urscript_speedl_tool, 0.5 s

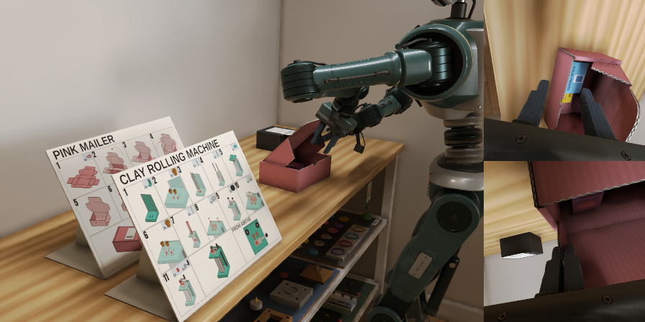R 276 448 1690, -66 55 51, -62 0 -79, 2. L 247 406 1488, -37 89 27, -70 -46 55, 40. Base. Camera 570, 0 30 96, 100 -2 0

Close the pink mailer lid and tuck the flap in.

speedl(in_tool([0.000, 0.000, 0.000, 0.00, 0.00, 0.00]), a=5) # right
rq_move(245) # right
speedl(in_tool([-0.061, 0.010, -0.002, 0.47, -0.28, 1.66]), a=5) # left
rq_move(162) # left
set_base([0.000, 0.000, 0.000])
